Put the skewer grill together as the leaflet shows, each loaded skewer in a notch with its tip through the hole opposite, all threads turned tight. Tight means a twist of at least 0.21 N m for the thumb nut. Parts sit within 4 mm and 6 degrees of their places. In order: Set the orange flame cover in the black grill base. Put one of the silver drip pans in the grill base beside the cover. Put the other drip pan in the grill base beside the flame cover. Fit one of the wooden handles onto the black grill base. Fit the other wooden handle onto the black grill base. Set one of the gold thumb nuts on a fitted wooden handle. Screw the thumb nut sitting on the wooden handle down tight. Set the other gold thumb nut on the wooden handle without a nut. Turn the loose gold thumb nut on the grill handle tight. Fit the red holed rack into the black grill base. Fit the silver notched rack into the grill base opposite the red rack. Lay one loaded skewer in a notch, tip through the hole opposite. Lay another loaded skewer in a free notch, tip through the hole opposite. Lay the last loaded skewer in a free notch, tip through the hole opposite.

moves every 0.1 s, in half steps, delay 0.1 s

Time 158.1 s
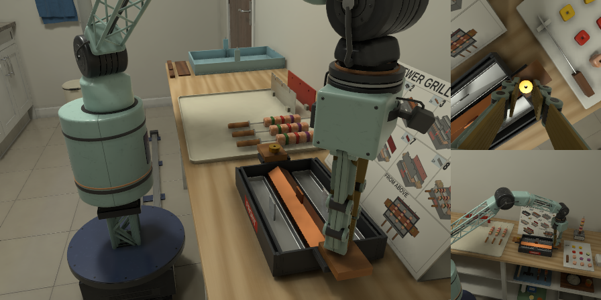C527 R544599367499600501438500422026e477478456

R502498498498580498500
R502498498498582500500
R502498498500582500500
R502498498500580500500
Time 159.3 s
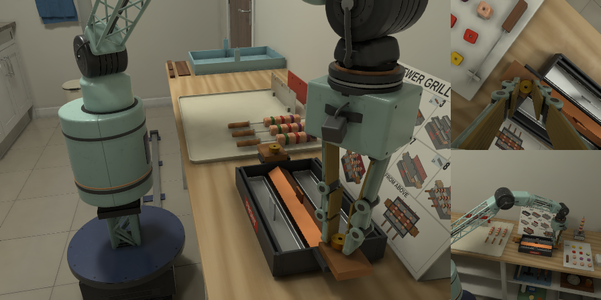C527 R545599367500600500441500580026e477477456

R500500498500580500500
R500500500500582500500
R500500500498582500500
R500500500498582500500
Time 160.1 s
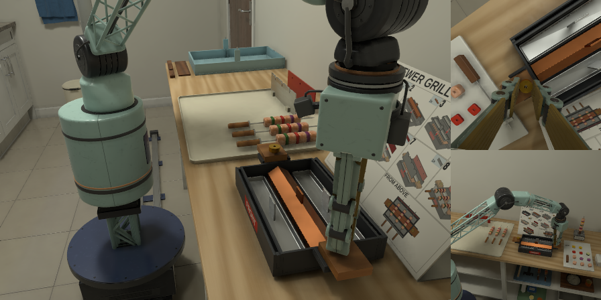C527 R545599366500600500555500583026e477478456

R500498500498508500500
hold
R500498500500500500500
R500498500502500500510
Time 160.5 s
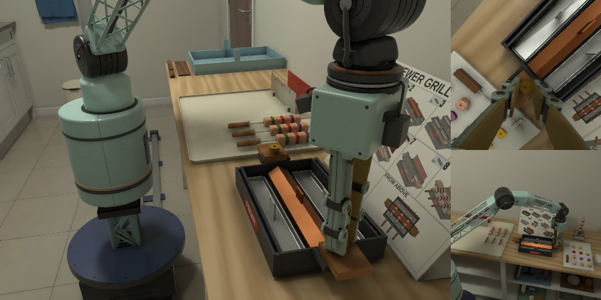C527 R544599366500600499566500575026e477477456

R500498500500500500509
hold
hold
R500502500500482500500
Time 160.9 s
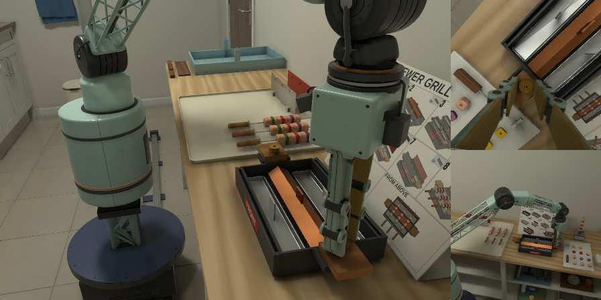C527 R545598366500600500566500575036e477477456

R500502500500450500500
R500500500500426500500
R500500500500420500500
R500500500500420500500
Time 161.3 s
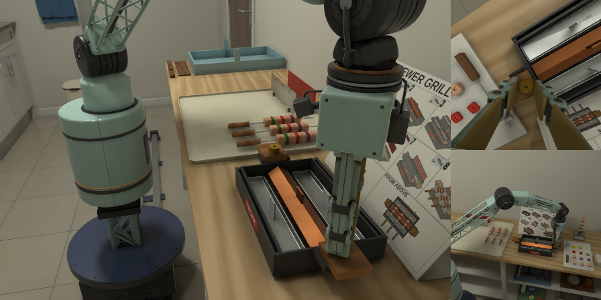C527 R545599366500600500539500592036e477477456

R500500500500420500500
R500500500500420500500
R500500500500420500500
R500500500500420500500
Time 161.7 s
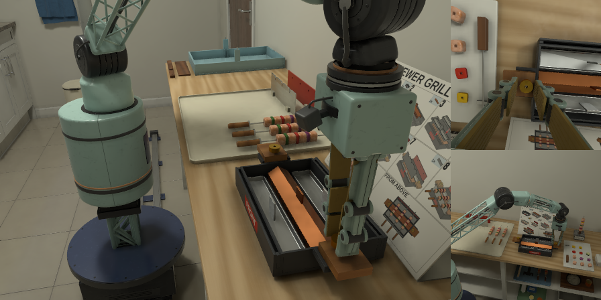C527 R545599366500600500480500598036e477477456

R500500500500420502500
R500500500500420502500
R500500500500420500500
R500500500500420500500
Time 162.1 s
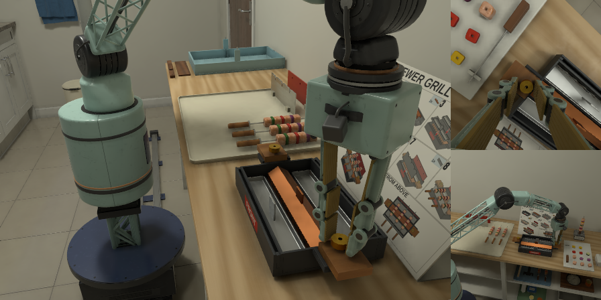C527 R545599366500600500428500569036e477477456

R500498500500420500500
R500500500500420500500
R498500500500420500500
R500500500500420500500
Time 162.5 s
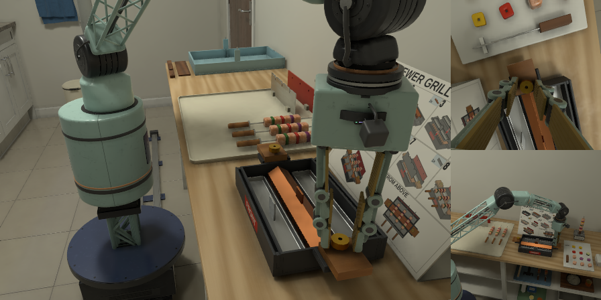C527 R544598366500600500401500515036e477477456

R502500500500420500500
R500500500500420500500
R500500500500420502500
R500500500500422502500
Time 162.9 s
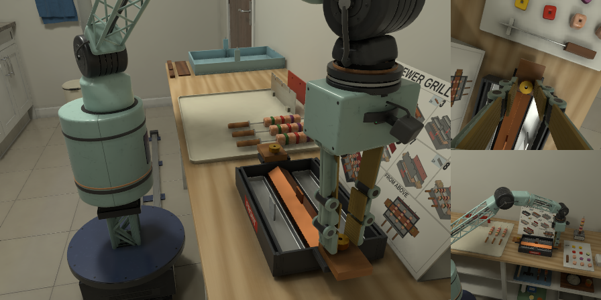C527 R545599366500600500410500457036e477477456

R502500500500444500500
hold
R498500500500496500500
hold
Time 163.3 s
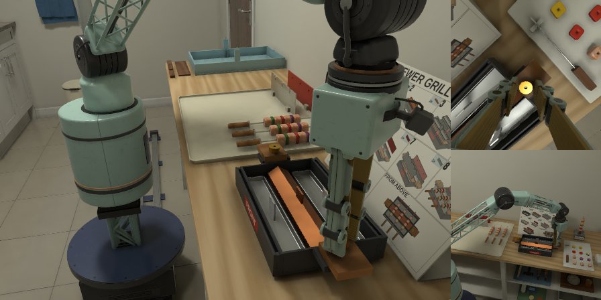C527 R545598366500600500434500425036e477477456

R500500500500502500465
hold
R500500500500500500500
hold
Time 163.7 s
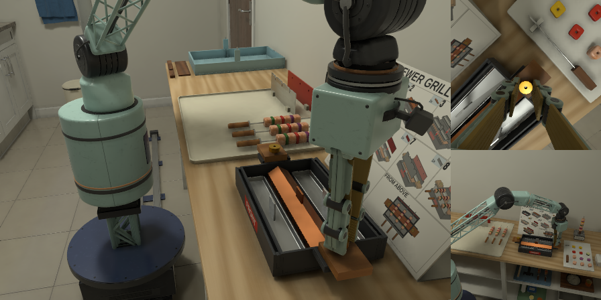C527 R545599366500600500434500425027e477477456

hold
R500500502500524500500
R500500502500558500500
R500500502500578500500
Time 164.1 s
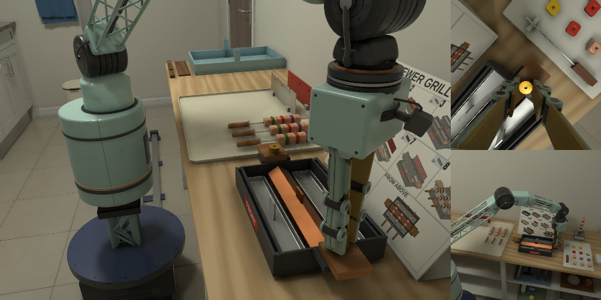C527 R545599366500600500425500434026e477477456

R500500502502582500500
R500500502502582500500
R500500502500584500500
R500500502500584500500
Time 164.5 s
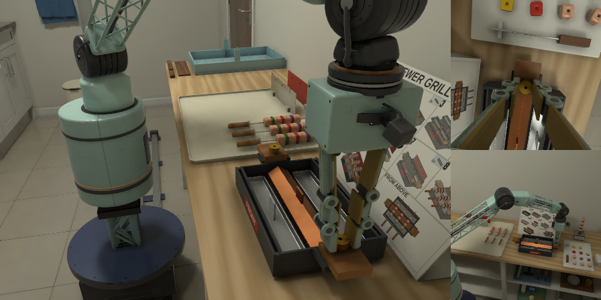C527 R544599366500600500401500489026e477477456

R502500502500582500500
R502500502500582500500
R502500502500582500500
R502500500500584498500
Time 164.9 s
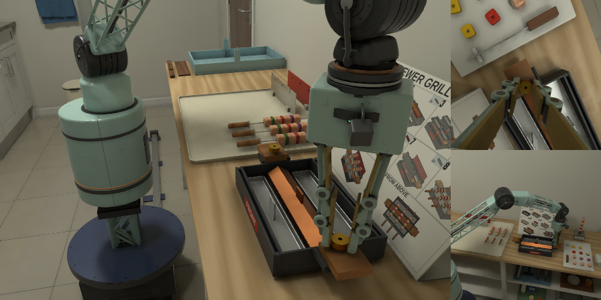C527 R544599366499600499412500548026e477477456

R502500500500584498500
R502500500500582498500
R502500500500582500500
R504500501500582500500
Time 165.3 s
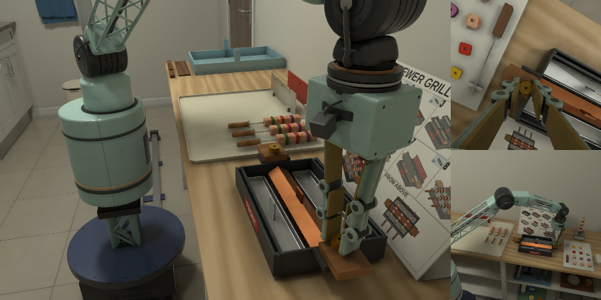C527 R544599366499600500457500590026e477477456

R504500501500584498500
R504500501500584498500
R502500500500584498500
R500500500500584500500
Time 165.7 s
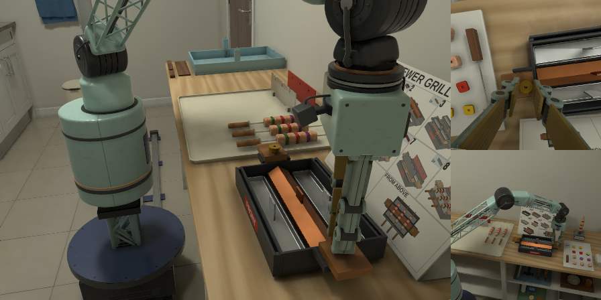C527 R545599367500600500517500599028e477477456

R500500500498576500500
R500500500500546500500
hold
hold
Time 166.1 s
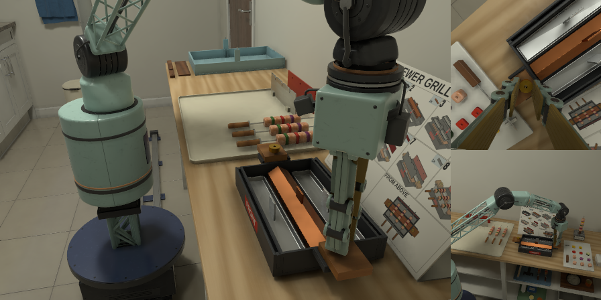C527 R544599366500600500556500583027e477477456

R500500500500502500513
hold
hold
hold
hold
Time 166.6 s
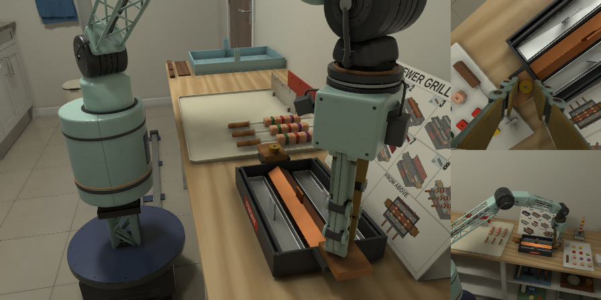C527 R544599366500600500557500582039e477477456

R500488502
R500470502
R503456519500494500500
R507454544500486500500
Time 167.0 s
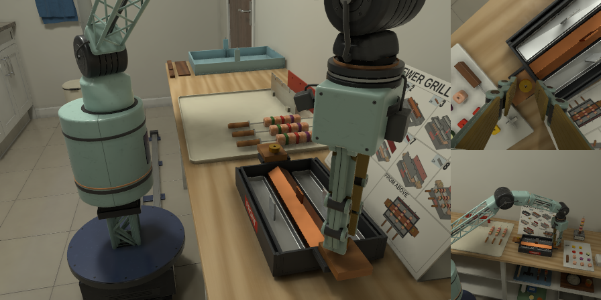C527 R544596367500600500557500582040e476476457

R511464579500476502500
R512476604500468502500
R515490620500462500500
R515492624502462500500
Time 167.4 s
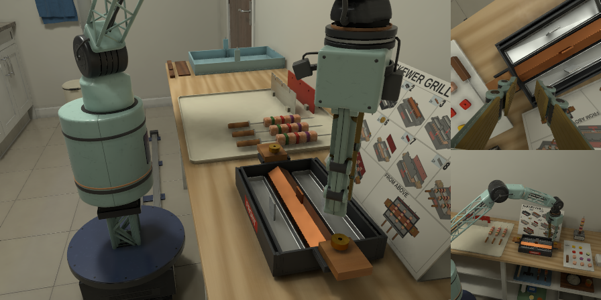C527 R546588382500600499543500590040e475464468

R514492626502462502500
R515494624504462503500
R515494624504462501500
R513496622504462501500
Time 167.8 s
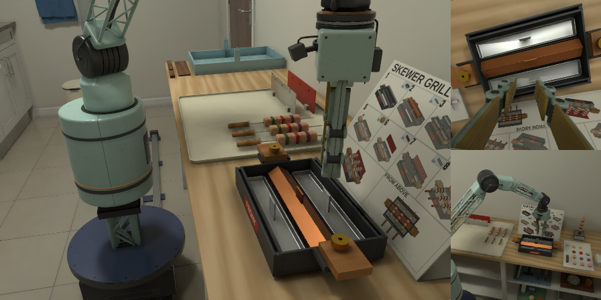C527 R550587409500600498515502599040e475450485

R514496626504462501500
R515494624504462503500
R515494622506462503500
R515494622506464501500
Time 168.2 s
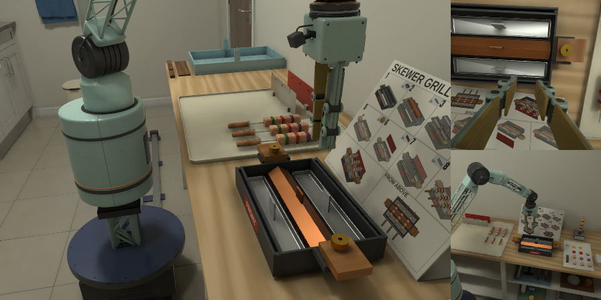C527 R553586436500600498487502599040e474440501

R515496624504464501500
R517494625504462501500
R517496625504462501500
R515496622506462501500
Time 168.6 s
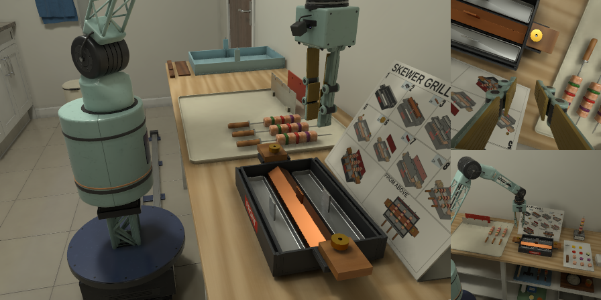C527 R556585462500600498460502591040e473433516

R515494624506462501500
R517494623504462501500
R517494625504462501500
R517496625504462501500
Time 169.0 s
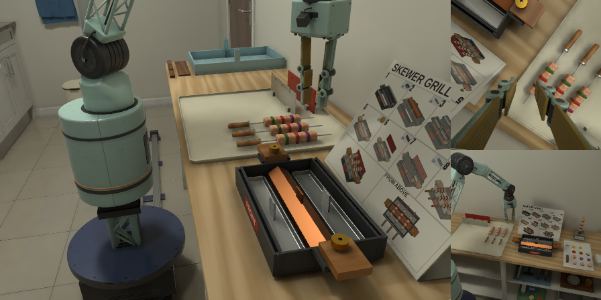C527 R559584489500600498435502576040e472429529

R515496624506462501500
R515496624506462501500
R517496623504464501500
R517494625504464501500
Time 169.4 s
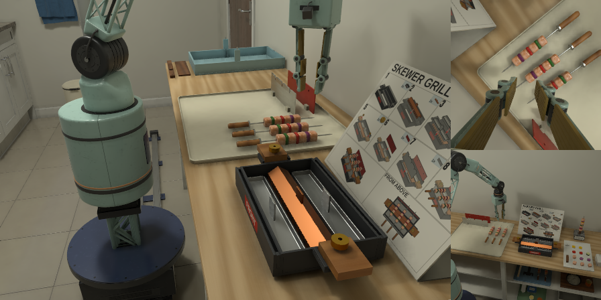C527 R562583516500600498416501555040e472426542

R517494625504462501500
R517496625506462501500
R517496625506462501500
R517496625506462501500
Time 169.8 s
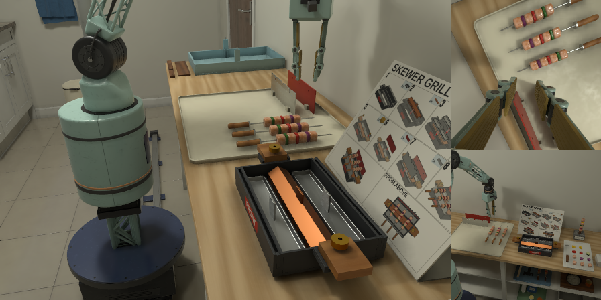C527 R565582542500600498404500529040e473425555

R517496625504462501500
R519498625504462499500
R518506619506466499500
R516516606506468501500
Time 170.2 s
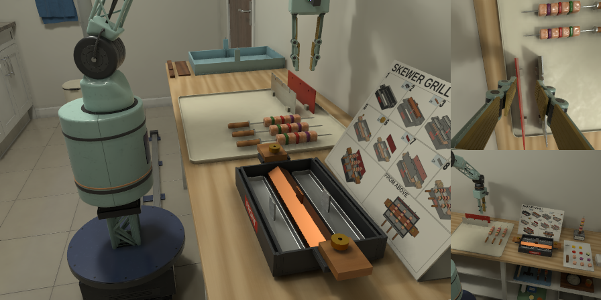C527 R568581569500600498400500501040e474425567

R513528579504476501500
R507534544504488499500
R503528515506496499500
R504514503
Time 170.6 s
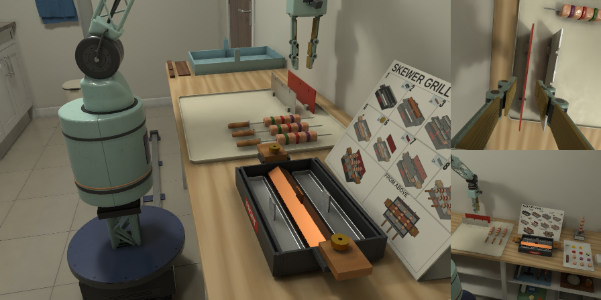C527 R570586586500600498401499483040e479428575

hold
hold
hold
hold
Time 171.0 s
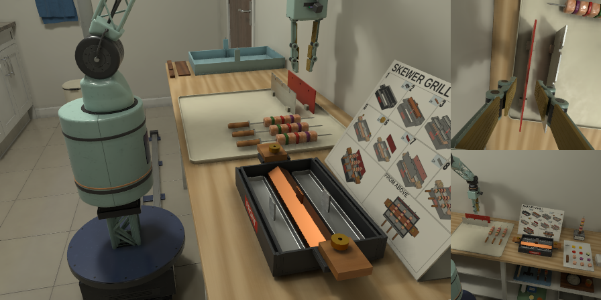C527 R570588587500600500401500483040e480429575

hold
R502500498
hold
hold
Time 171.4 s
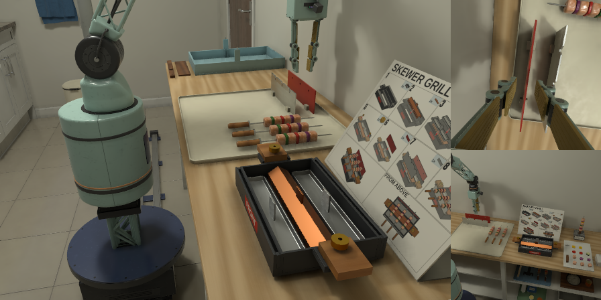C527 R571588586500600500401500483040e480429575

hold
R496516501498500500480
R494532501
R496540501
R498538502
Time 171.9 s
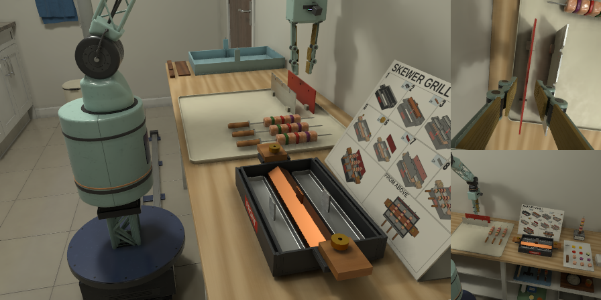C527 R570591587500600500401500483033e481430575

R498536502
R498534500
R500532500
R500528500
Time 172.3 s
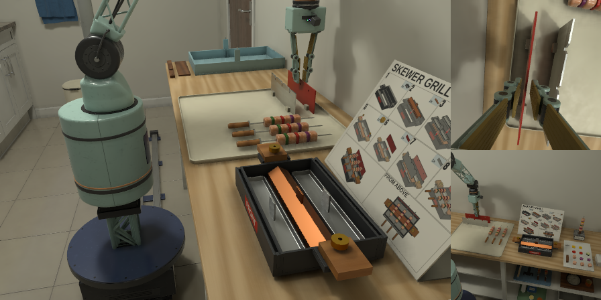C527 R570599587500600500401500483020e486433576

R500516500
hold
hold
R500500500500500500480
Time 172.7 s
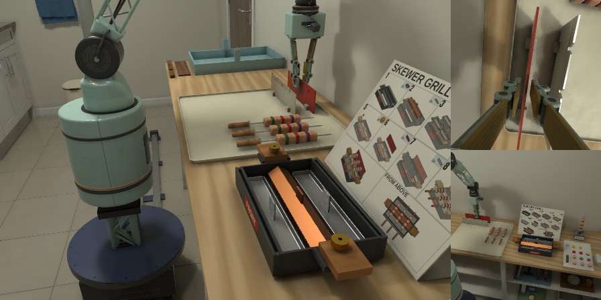C527 R570603587500600500401500483020e488434576

hold
hold
hold
hold
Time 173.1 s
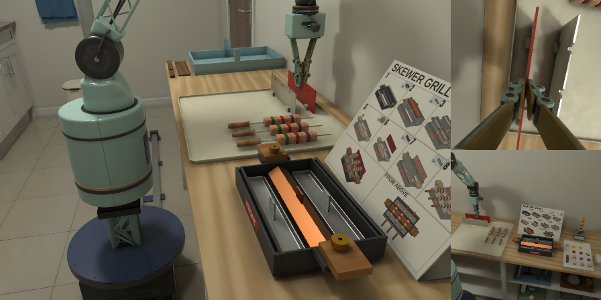C527 R570603587500600500401500483004e488434576

hold
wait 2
R500480500
R500460500
R499440494
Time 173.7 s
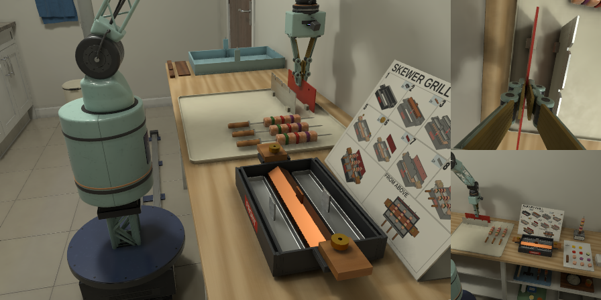C527 R570601587500600500401499483004e487434576

R499434484
R498428453
R496428420502500500500
R494440393
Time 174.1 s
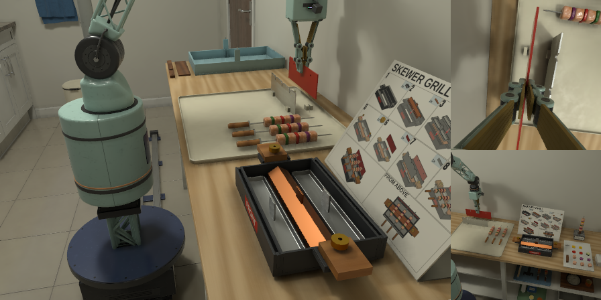C527 R569586580500600500401500483004e479428573

R492454381
R493466375
R494470373
R494474373496500501500
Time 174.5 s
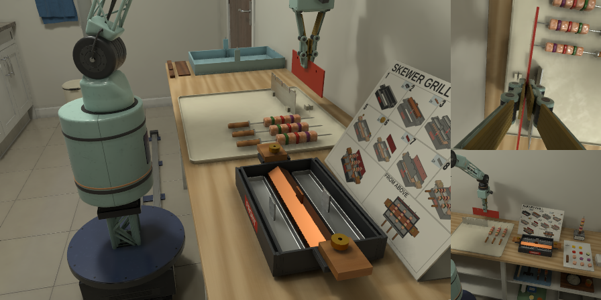C527 R568577554500600503401501483004e472424560

R492476373
R492480373498500502500
R494482371
R494486371
